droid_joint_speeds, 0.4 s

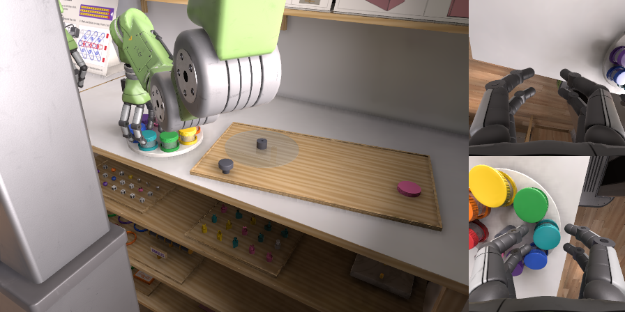R joints -59 13 34 60 130 135 3, 334 221 854, 0 0 -100, -100 -9 0, 57, tips 19 -36 146, 18 36 146, -18 37 146, -18 -37 147. L joints 50 -26 86 53 60 -148 113, 328 496 935, 0 0 -100, 23 -97 0, 40, tips 18 28 147, 18 -28 147, -18 -28 146, -18 28 147. Torso joints 722. Base. Camera -256 -385 1277, 74 43 -52, 51 -86 1

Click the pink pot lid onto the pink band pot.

[0.07, -0.22, 0.39, 0.04, -0.30, 0.41, -0.33, 0.55, 0.000, 0.000, 0.000, 0.000, 0.000, 0.000, 0.000, 0.000, 0.000, 0.000, 0.003, 0.000, 0.00, -0.01, 0.01, 0.00, 0.00, 0.00, 0.00, 0.68, 0.000, 0.000, 0.000, 0.000, 0.000, 0.000, 0.000, 0.000, 0.000, 0.000, 0.000, 0.000, 0.000, 0.000, 0.000, 0.000]
